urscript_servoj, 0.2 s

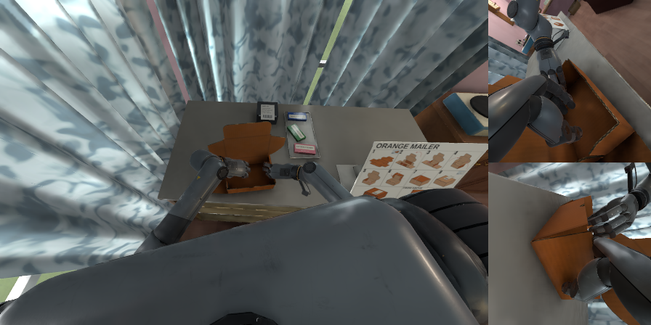R joints -24 33 -12 108 86 -37 -118, 412 -220 813, 65 10 -75, 11 97 21, 5, tips 14 36 123, 24 56 125, 6 59 125, -14 62 121. L joints 4 13 -45 107 34 -68 -58, 398 -56 871, 24 -4 -97, 16 99 0, 33, tips 17 -22 124, 26 -71 125, 6 -72 125, -15 -72 121. Torso joints 793. Base. Head -14 62. Camera 108 -14 1529, 46 -12 -88, -24 -97 0
servoj([-0.4139, 0.5751, -0.2098, 1.8773, 1.5089, -0.6382, -2.0609]) # right
rq_move(242) # right
set_thumb([0.014, 0.036, 0.123]) # right
set_index([0.024, 0.056, 0.125]) # right
set_middle([0.006, 0.059, 0.125]) # right
set_ring([-0.014, 0.062, 0.121]) # right
servoj([0.0677, 0.2242, -0.7824, 1.8715, 0.5901, -1.1824, -1.0094]) # left
rq_move(168) # left
set_thumb([0.017, -0.022, 0.124]) # left
set_index([0.026, -0.071, 0.125]) # left
set_middle([0.006, -0.072, 0.125]) # left
set_ring([-0.015, -0.072, 0.121]) # left
set_torso([0.793])
set_base([0.000, 0.000, 0.0000])
set_head([-0.2457, 1.0812])

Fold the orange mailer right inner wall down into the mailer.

servoj([-0.4008, 0.5483, -0.1979, 1.8140, 1.5616, -0.6350, -2.1775]) # right
rq_move(254) # right
set_thumb([0.018, 0.047, 0.119]) # right
set_index([0.023, 0.049, 0.122]) # right
set_middle([0.006, 0.053, 0.123]) # right
set_ring([-0.014, 0.060, 0.120]) # right
servoj([0.1110, 0.2076, -0.8097, 1.7889, 0.6024, -1.1493, -0.9927]) # left
rq_move(167) # left
set_thumb([0.017, -0.021, 0.124]) # left
set_index([0.025, -0.071, 0.125]) # left
set_torso([0.791])
set_base([0.000, 0.000, 0.0002])
